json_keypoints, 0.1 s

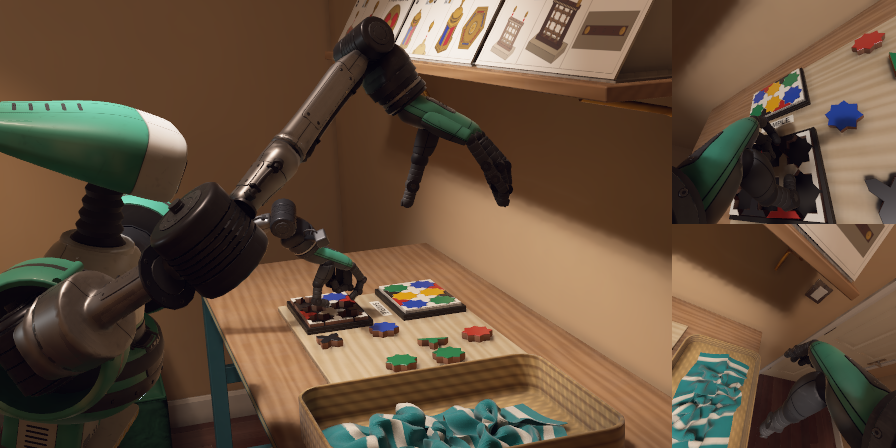R 585 -76 387, 0 0 -100, 100 0 0, 96, tips 15 -12 123, 21 106 124, 4 106 125, -13 107 122, -28 104 102. L 376 540 49, 1 0 -100, -78 -62 -1, 32, tips 16 -14 108, 16 -79 109, 6 -43 74, -10 -41 64, -22 -40 58. Base. Camera 534 -1268 636, -8 97 -23, 100 7 -6
{"right": {"points": [585.1, -76.2, 507.4, 526.7, -76.3, 387.5, 642.7, -76.3, 387.2], "thumb": [15.0, -12.0, 123.1], "index": [21.1, 105.6, 124.2], "middle": [4.0, 106.3, 125.3], "ring": [-12.5, 106.7, 121.6], "little": [-28.1, 104.4, 102.2]}, "left": {"points": [375.7, 539.4, 169.3, 356.1, 523.6, 49.1, 396.7, 555.9, 49.5], "thumb": [15.8, -14.3, 108.1], "index": [15.6, -79.1, 108.6], "middle": [6.4, -43.2, 73.6], "ring": [-9.8, -41.0, 64.4], "little": [-21.9, -39.7, 58.0]}, "base": [0.0, 0.0, 0.000]}

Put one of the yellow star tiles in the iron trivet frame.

{"right": {"points": [585.3, -76.2, 507.6, 527.0, -76.3, 387.7, 643.0, -76.2, 387.4]}, "left": {"points": [385.4, 488.1, 169.9, 365.3, 471.5, 49.9, 406.7, 503.2, 49.9], "thumb": [15.7, -14.2, 108.1], "index": [15.3, -79.1, 108.6], "middle": [6.5, -43.3, 74.5], "ring": [-9.8, -40.0, 65.4], "little": [-21.0, -40.0, 58.6]}}
